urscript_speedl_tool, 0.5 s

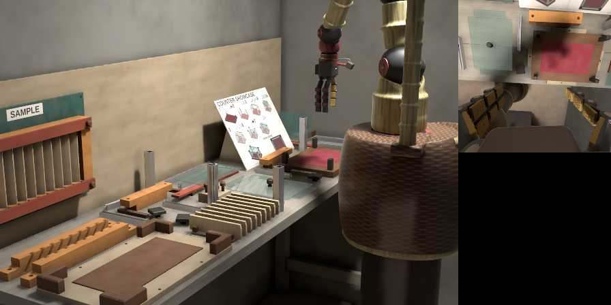R 360 445 2390, 0 100 0, 42 0 91, 132. Base. Camera 1556, 0 25 97, 100 1 0

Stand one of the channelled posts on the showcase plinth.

speedl(in_tool([0.008, -0.187, 0.022, 0.00, 0.00, 0.00]), a=5)
rq_move(75)
set_base([0.000, 0.000, 0.000])
